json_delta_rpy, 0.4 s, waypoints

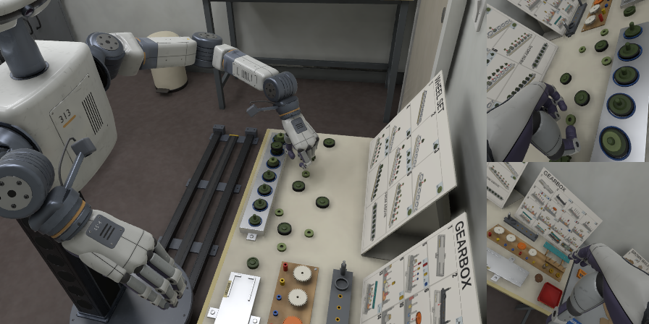R 460 -362 336, 0 0 -100, 100 0 0, 96, tips 15 -12 123, 21 106 124, 4 106 125, -13 107 122, -28 104 102. L 584 236 42, -1 -1 -100, -71 71 0, 16, tips 17 -25 106, 17 -69 107, 7 -43 73, -10 -40 63, -21 -39 57. Base. Camera 747 -654 872, -26 70 -67, 96 26 -9

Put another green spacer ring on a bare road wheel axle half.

{"right": {"position": {"x": -0.7, "y": 0.1, "z": 0.0}, "rotation": {"roll": 0.1, "pitch": 0.0, "yaw": 0.0}}, "left": {"position": {"x": 25.2, "y": -1.4, "z": -15.2}, "rotation": {"roll": 0.4, "pitch": -0.4, "yaw": 0.0}, "thumb": {"thumb_x": -0.1, "thumb_y": 0.6, "thumb_z": 0.4}, "index": {"index_x": 0.0, "index_y": -0.1, "index_z": 0.0}, "middle": {"middle_x": 0.0, "middle_y": -0.5, "middle_z": 1.6}, "ring": {"ring_x": 0.0, "ring_y": 0.0, "ring_z": 3.4}, "little": {"little_x": 0.0, "little_y": 0.0, "little_z": 3.2}}}
